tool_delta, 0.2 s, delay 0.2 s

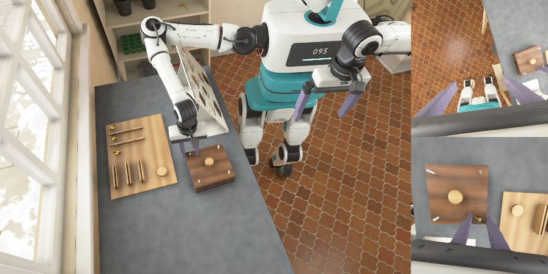R -69 878 522, 0 100 -1, -98 0 -18, 40. L 337 604 492, 0 100 0, -100 0 -8, 128. Base. Camera 1769, -1 83 56, 100 1 0

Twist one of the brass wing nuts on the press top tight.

R500500500500500500460 B500500500
